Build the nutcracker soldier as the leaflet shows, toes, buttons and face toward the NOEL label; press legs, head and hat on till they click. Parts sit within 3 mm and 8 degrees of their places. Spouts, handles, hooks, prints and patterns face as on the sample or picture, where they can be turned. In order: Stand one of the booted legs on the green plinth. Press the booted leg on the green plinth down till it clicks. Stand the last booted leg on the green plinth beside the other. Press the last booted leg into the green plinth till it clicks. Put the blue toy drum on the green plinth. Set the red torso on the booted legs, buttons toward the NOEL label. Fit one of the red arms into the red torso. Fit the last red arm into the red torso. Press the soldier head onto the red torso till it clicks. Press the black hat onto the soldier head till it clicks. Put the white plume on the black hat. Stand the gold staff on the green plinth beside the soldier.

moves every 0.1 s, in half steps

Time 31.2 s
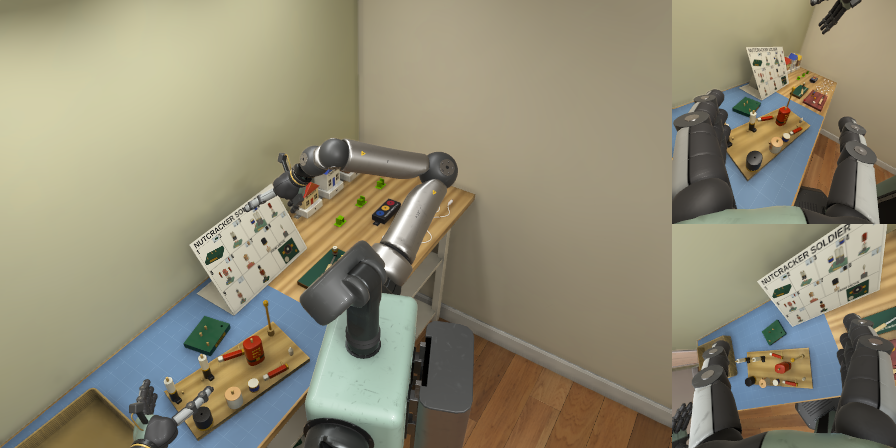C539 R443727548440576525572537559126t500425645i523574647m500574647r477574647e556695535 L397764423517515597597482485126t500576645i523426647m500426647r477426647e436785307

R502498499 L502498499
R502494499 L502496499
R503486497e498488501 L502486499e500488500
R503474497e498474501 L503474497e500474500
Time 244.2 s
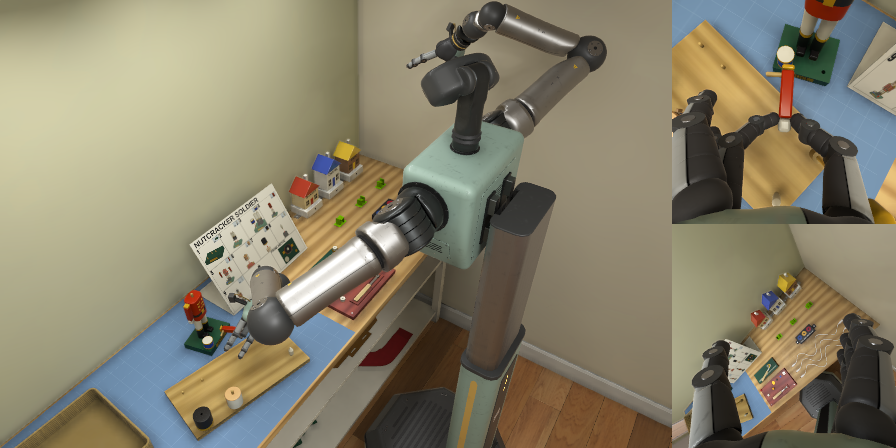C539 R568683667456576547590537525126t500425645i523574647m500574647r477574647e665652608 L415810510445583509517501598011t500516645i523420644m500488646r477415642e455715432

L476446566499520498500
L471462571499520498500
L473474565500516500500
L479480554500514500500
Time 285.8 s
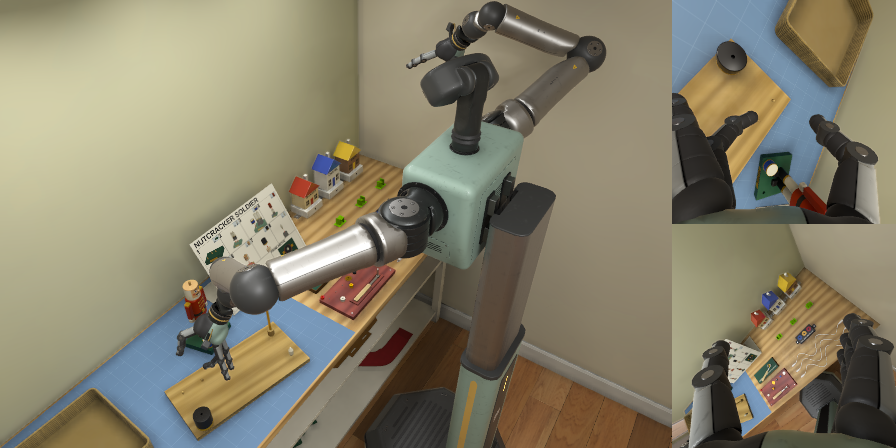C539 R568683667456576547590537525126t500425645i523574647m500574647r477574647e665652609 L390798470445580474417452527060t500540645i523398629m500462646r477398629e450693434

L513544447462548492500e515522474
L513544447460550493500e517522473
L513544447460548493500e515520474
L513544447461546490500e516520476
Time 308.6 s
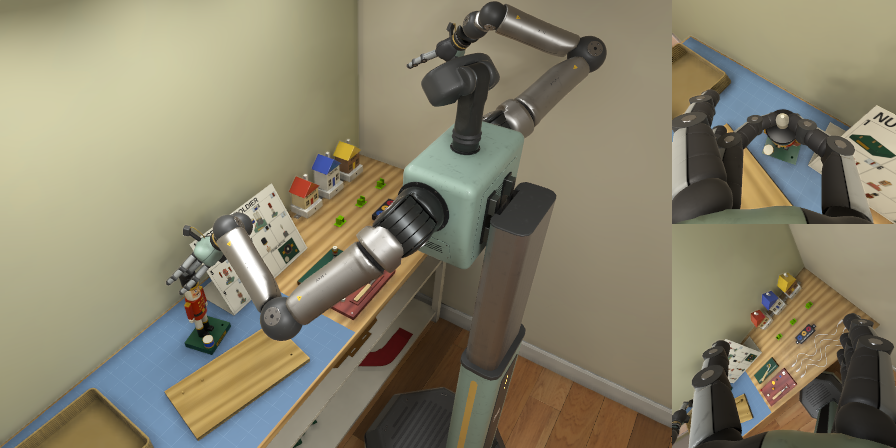C539 R568684667456576547590537524126t500425645i523574647m500574647r477574647e665652609 L380764526424565504511506599008t500512644i523422645m500487646r477422645e457736450

hold
L499508498
L501510497e496490495
hold
hold
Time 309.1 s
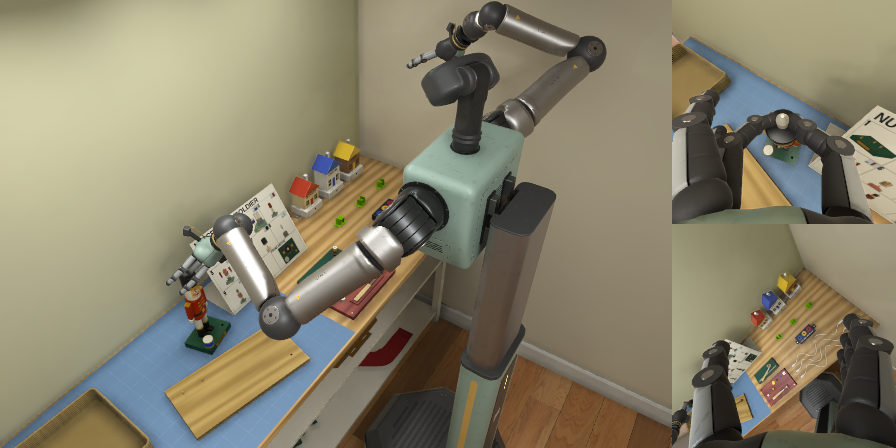C539 R568684667456576547590537524126t500425645i523574647m500574647r477574647e665652609 L380764526424565504510506599008t500512644i523422645m500487646r477422645e457734450

hold
L501504497
L501500497t500480490m500535479
Lt500493497m500513495
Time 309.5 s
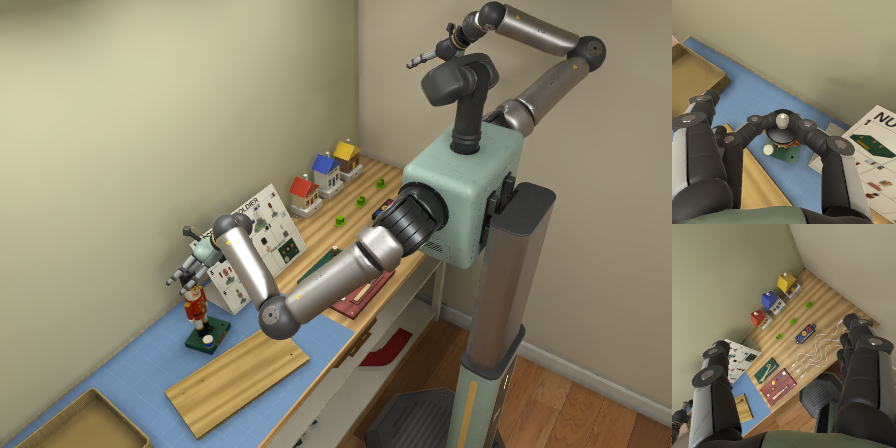C539 R568684667456576547590537525126t500425645i523574647m500574647r477574647e665652609 L380764526424565504511506599008t500512644i523422645m500487646r477422645e457735450

L501500497t500501500m500500501
Lm500499500
hold
Lt500500499m500500499
Lt500502499m500498499
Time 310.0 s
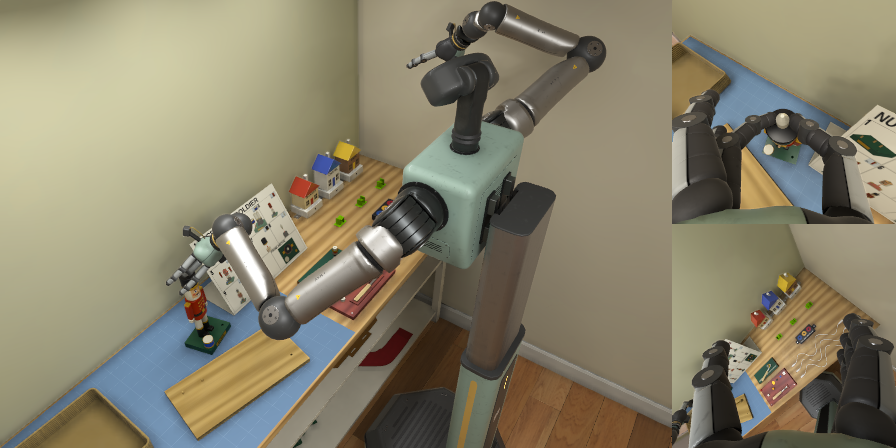C539 R568683667456576547590537525126t500425645i523574647m500574647r477574647e665652609 L380764526424565504511506599013t500515644i523422645m500484646r477422645e457735450

Lt500506500i500492496m500495500r500492496
Lt500508501i500484491m500495500r500484491
Lt500506501i500484490m500497501r500484490
L502494499t500503501i500485490r500485490
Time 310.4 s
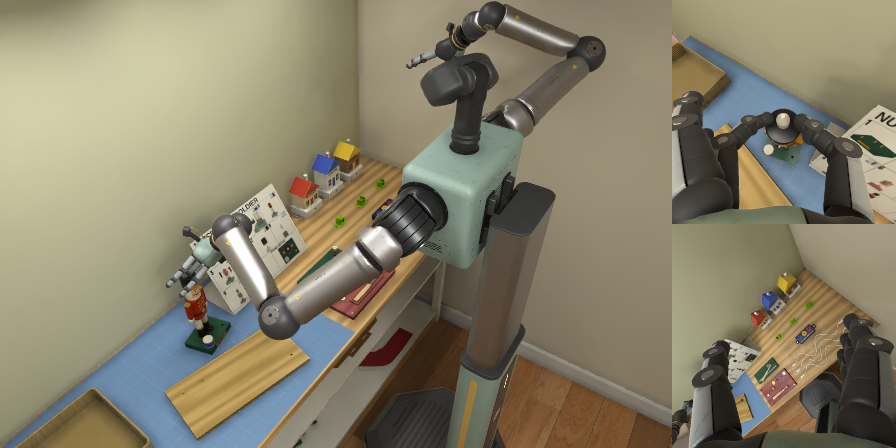C539 R568683667456576547590537525126t500425645i523574647m500574647r477574647e665652609 L380765526425565504511506599024t500521644i523407637m500479646r477407636e457735450

L504480498i500490493r500490493
L506468498i500493495r500493495
L505464496i500497497
L504470498
